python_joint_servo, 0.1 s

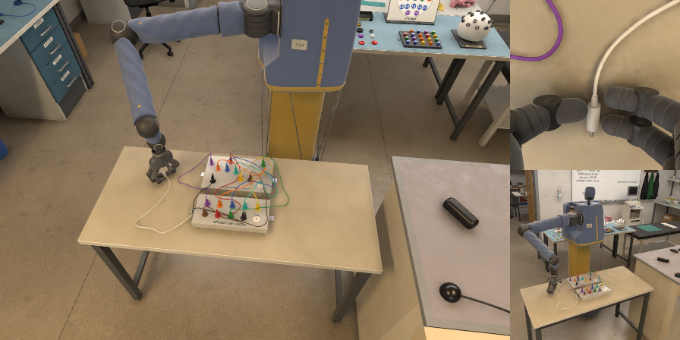R joints 80 84 -107 107 -71 -11 163, 486 -672 4, -9 -8 -99, 65 -76 0, 14, tips 0 -19 159, 15 18 159, -15 18 160. Torso joints 730. Base. Camera 1490 -229 1249, -64 -1 -77, -1 100 0
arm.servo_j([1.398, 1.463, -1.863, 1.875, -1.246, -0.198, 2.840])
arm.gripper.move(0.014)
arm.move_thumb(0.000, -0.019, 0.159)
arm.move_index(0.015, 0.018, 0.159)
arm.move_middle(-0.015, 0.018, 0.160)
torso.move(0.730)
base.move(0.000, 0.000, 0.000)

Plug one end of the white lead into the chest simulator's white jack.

arm.servo_j([1.397, 1.463, -1.864, 1.874, -1.247, -0.197, 2.838])
arm.gripper.move(0.006)
arm.move_thumb(0.000, -0.015, 0.159)
arm.move_index(0.015, 0.014, 0.160)
arm.move_middle(-0.015, 0.013, 0.160)
